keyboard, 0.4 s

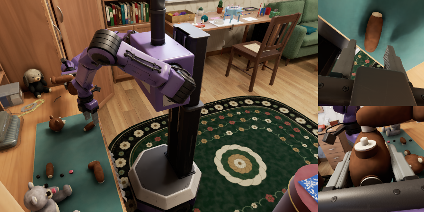R -450 585 940, 40 0 -92, -92 -1 -40, 56. L -340 703 804, 0 100 0, -83 0 55, 50. Base. Camera 757, 0 61 79, 100 0 0

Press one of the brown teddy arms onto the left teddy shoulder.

R> x9 L> f17 x40
